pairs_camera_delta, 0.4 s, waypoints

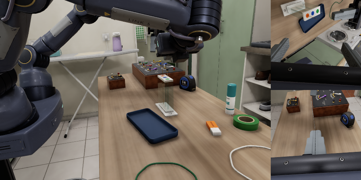R 99 -105 576, -12 14 98, 98 -12 13, 0. L 65 -189 690, -8 89 -46, -6 -46 -88, 110. Camera 278, -7 -95 -31

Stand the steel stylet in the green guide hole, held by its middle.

R: position x=+2 y=+28 z=+9 rotation rx=+0.7 ry=+0.1 rz=-0.3 | L: position x=+0 y=+0 z=+0
